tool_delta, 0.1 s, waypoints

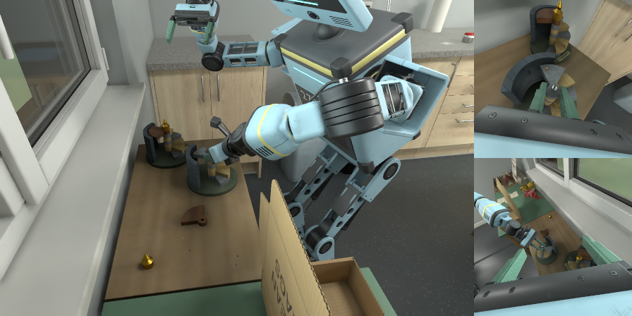R -153 231 996, -15 58 -80, -98 0 19, 110. L -80 542 809, -53 63 57, 73 0 69, 25. Base. Camera 639, 0 56 83, 100 0 0

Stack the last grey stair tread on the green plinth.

R501499499500501500500 L500500500500499499511
